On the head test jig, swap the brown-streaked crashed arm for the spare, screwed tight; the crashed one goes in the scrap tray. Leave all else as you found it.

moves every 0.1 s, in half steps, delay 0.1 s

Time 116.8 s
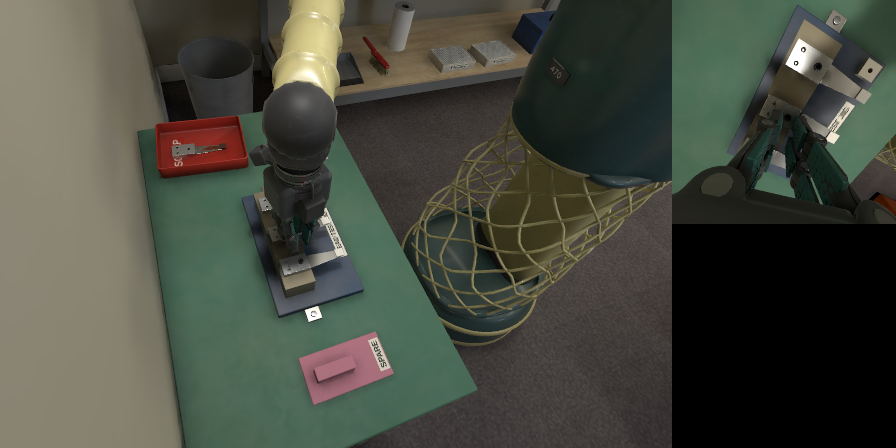C554 R501635343500600500583500556016e514579463

hold
hold
R500496500
R500490500
R500482500
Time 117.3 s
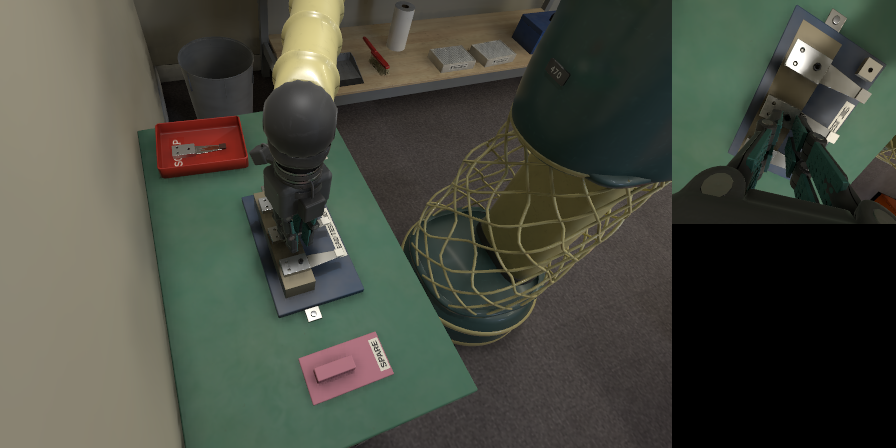C554 R501635343500600499583501555016e514579464

R501476504500500500494
R506468521
R512464542
R518468574
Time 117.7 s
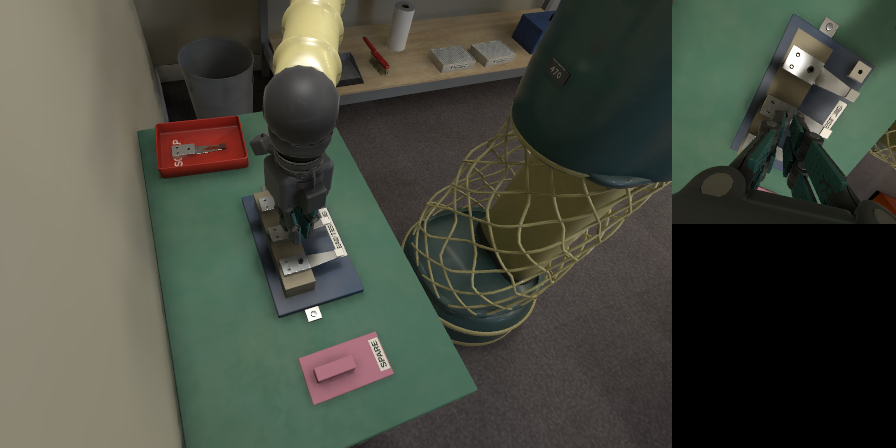C554 R501631344500600499583501555010e513576466

R525480599e484498600
R528492611501502502500
R527500615498504507500
R525504615494508516500
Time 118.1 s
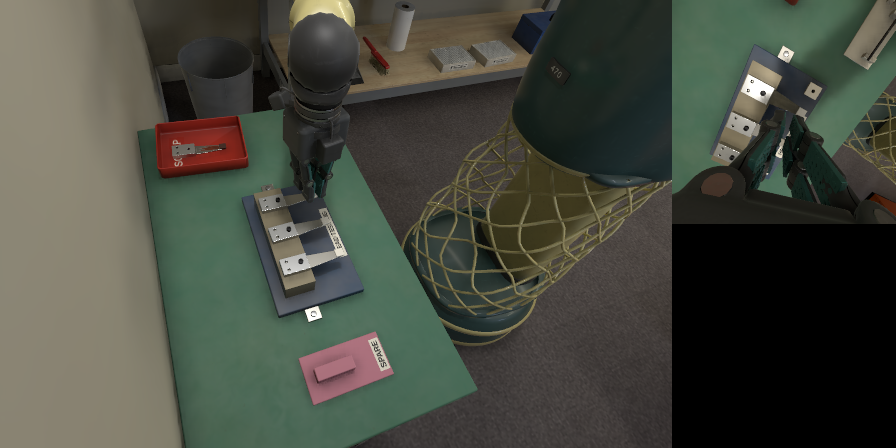C554 R506625365498600498584503555009e510574486

R525508615490512525500e505500631
R523514614486514533500e512504636
R518520611483514536500e519512632
R514526604484514531500
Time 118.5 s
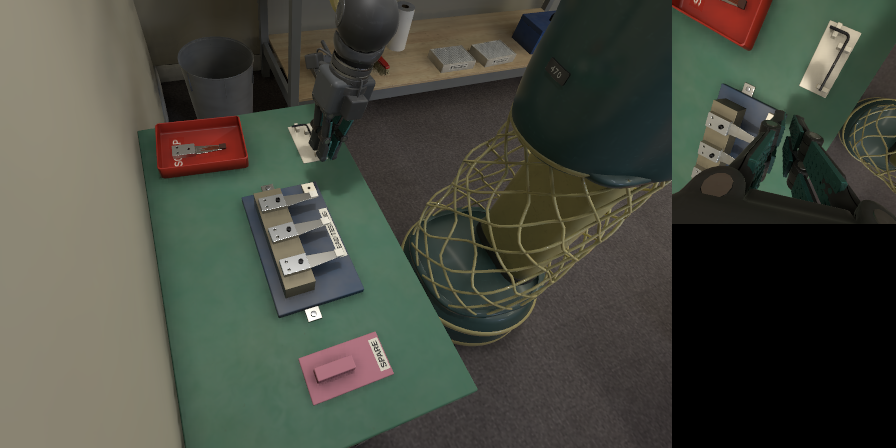C554 R511627389479597491585523547009e511573515

R511532594485512527500e526538609
R505542578487510522500
R495546559492508517500e527588567
R490538532496504509500e519586540
